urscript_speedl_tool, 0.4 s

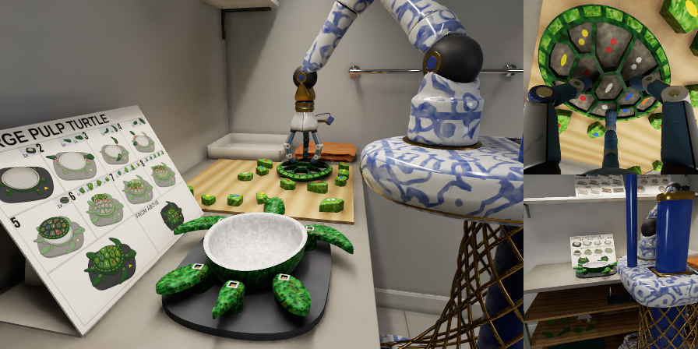R 135 285 1114, 1 100 -1, -23 0 -97, 59, tips 0 -38 147, 32 19 147, -33 19 147. Base. Camera 1149, 0 29 96, 100 1 0

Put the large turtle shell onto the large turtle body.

speedl(in_tool([-0.001, 0.000, 0.019, 0.00, 0.00, 0.00]), a=5)
rq_move(149)
set_thumb([0.000, 0.000, 0.000])
set_index([0.000, 0.000, 0.000])
set_middle([0.000, 0.000, 0.000])
set_base([0.000, 0.000, 0.000])
